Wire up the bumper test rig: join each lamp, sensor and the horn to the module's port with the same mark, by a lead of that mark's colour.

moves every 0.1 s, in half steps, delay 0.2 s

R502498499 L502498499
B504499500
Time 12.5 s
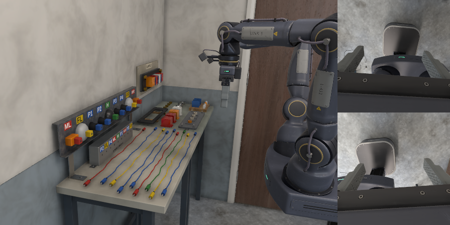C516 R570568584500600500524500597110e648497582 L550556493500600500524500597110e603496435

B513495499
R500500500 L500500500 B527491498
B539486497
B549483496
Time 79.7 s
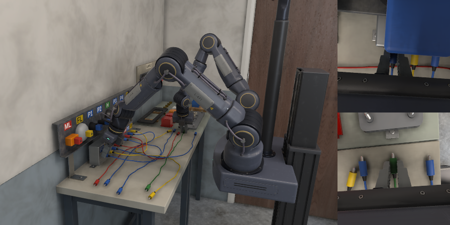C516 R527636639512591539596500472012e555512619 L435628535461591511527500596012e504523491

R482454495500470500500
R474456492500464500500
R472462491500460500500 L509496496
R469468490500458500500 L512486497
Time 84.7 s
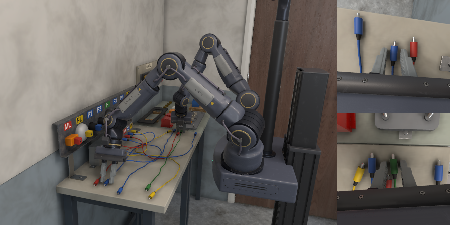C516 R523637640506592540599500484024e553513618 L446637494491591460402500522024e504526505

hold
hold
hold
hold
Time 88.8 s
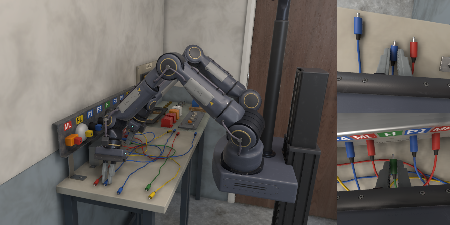C516 R454628571461591511527500596012e530528600 L446637493492591460402500521013e504526505

hold
hold
R486500504
R475500507
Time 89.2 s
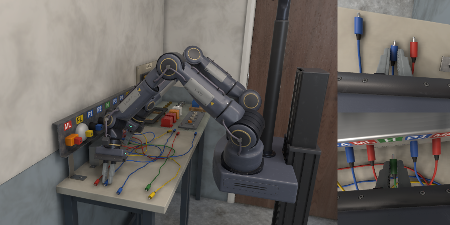C516 R453628571460591511527500596012e530528600 L446637493492591460402500521013e504526505

R475500507
R481498506500498500500
R485498505
R483498506
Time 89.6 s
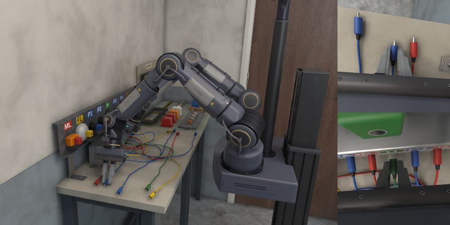C516 R448628573461591511527500596013e527531600 L446637493492591460402500521013e504526505

R477498508
R471498509
R469498509
R473496508
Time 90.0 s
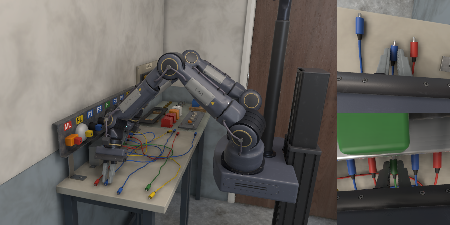C516 R447628573464593510526500596013e526533601 L446637493492591460402500521013e504527505

R486496504
R498494501
R501494502
hold
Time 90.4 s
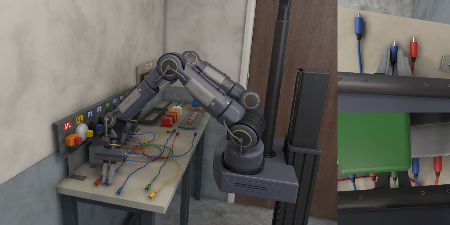C516 R446628573463592510526500596013e526533601 L446637493492591460402500521013e504527506

R500494500
hold
hold
R504496500
R510496498
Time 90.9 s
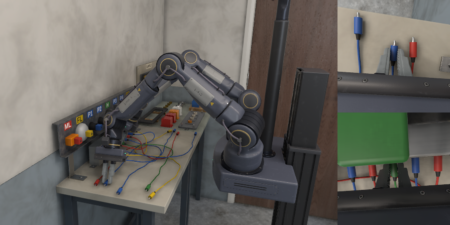C516 R446629573462592510526500596013e526533600 L446637493492591460402500521013e504526505

R520496496
R532494492
R542482496502504499500
R544470506501510497500e525472511
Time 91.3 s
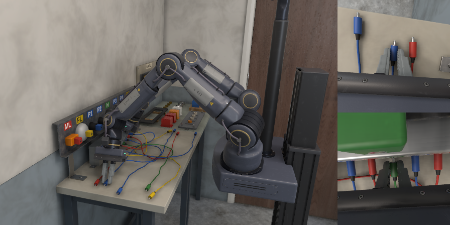C516 R449628572460591510526500597013e528530600 L446637493492591460402500521013e504526505

R560456521498516496500e538458520
R574448537498524495500
R569458561498532495500
R554476581497536493500
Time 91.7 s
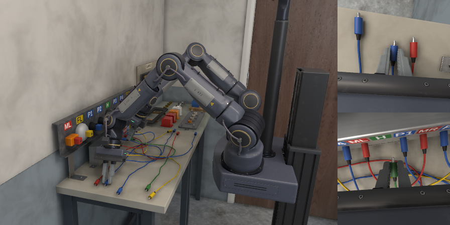C516 R461620576463592514537500593013e536521603 L446637493492591460402500521013e504526505

R542490593497538493500
R537494593497540493500
R536494596497540493500
R535496594495538494500e524498540
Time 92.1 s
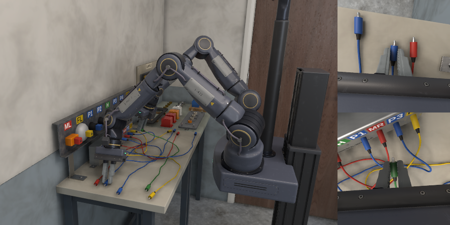C516 R470617594473594521560500580013e544515609 L446637493492591460402500521013e504527505

R534506596494538496500e519504542
R530522596493538494500
R519544592493534494500
R513562584493530494500
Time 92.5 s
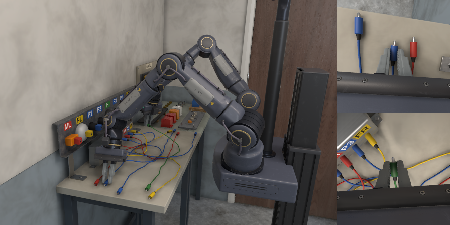C516 R477618614483596523580500560013e548515617 L446637493492591460402500521013e504526505

R508570567494522496500
R505566546495514498500
R504550524497508499500
R501528506
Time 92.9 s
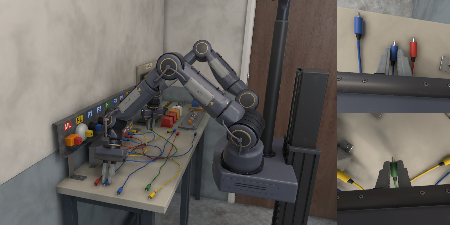C516 R479632629490597520589500546013e544523623 L446637494492591460402500521013e504526505

R501514497
R501506497500500500511
hold
hold
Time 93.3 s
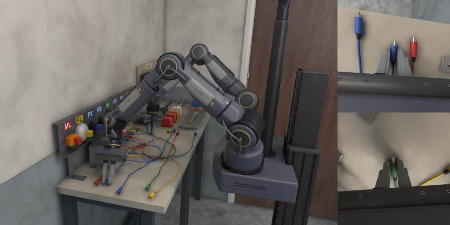C516 R479637629490598520590500544013e542526623 L446637493492591460402500521013e504526505

R502500499
hold
hold
hold
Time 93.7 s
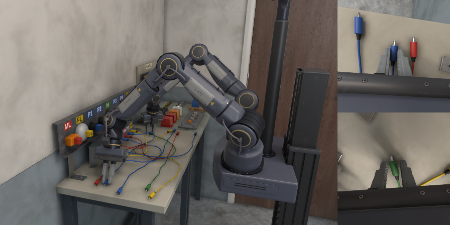C516 R479637629490598520590500544024e542526623 L446637494492591460402500521013e504526505

hold
R502498499503500501500
R503496497509500505500
R506494493517500510500
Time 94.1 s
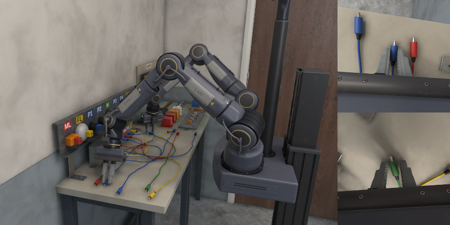C516 R479637629490597520590500544024e541526623 L446637494492591460402500521013e504526505

R507496490523500512500
R505498491525500511500e483488448
R502500495517500508500
hold
